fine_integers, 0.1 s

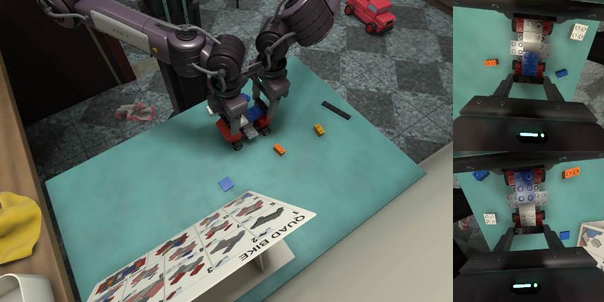R 321 -59 96, 0 0 -100, 100 -5 0, 63. L 328 54 94, 0 -1 -100, -100 5 0, 63. Base. Camera 651 -261 644, -41 24 -88, 54 84 -2
32136,-5940,9559,22704,21662,-24,6311,32794,5364,9355,21554,-22759,194,6337,0,0,0

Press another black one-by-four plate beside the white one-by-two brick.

32220,-5913,9538,22712,21672,-34,5251,32784,5640,8210,21610,-22787,116,5238,-5,-4,1
